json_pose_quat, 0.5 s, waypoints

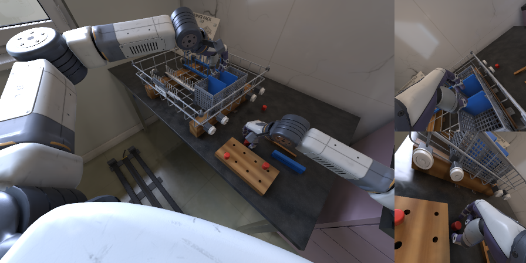R 505 -96 20, 0 0 -100, 87 50 0, 25, tips 15 19 124, 15 75 125, 6 44 74, -10 40 66, -22 39 59. L 656 88 232, 22 -12 -97, -85 47 -25, 20, tips 15 -29 125, 23 -64 125, 6 -65 125, -10 -40 66, -21 -39 60. Base. Camera 122 21 513, 59 17 -79, 28 -96 0
{"right": {"position": [0.505, -0.096, 0.020], "rotation": [0.000, 0.502, 0.865, 0.000], "gripper": 0.025, "thumb": [0.015, 0.019, 0.124], "index": [0.015, 0.075, 0.125], "middle": [0.006, 0.044, 0.074], "ring": [-0.010, 0.040, 0.066], "little": [-0.022, 0.039, 0.059]}, "left": {"position": [0.656, 0.088, 0.232], "rotation": [0.064, -0.502, 0.856, -0.107], "gripper": 0.020, "thumb": [0.015, -0.029, 0.125], "index": [0.023, -0.064, 0.125], "middle": [0.006, -0.065, 0.125], "ring": [-0.010, -0.040, 0.066], "little": [-0.021, -0.039, 0.060]}, "base": [0.000, 0.000, 0.000]}

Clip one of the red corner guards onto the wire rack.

{"right": {"position": [0.505, -0.095, 0.018], "rotation": [0.000, 0.502, 0.865, 0.001], "gripper": 0.017, "thumb": [0.015, 0.025, 0.124], "index": [0.015, 0.071, 0.125], "middle": [0.006, 0.043, 0.075], "little": [-0.021, 0.039, 0.060]}, "left": {"thumb": [0.015, -0.028, 0.124], "index": [0.023, -0.065, 0.125], "middle": [0.006, -0.065, 0.126], "ring": [-0.010, -0.040, 0.067]}}
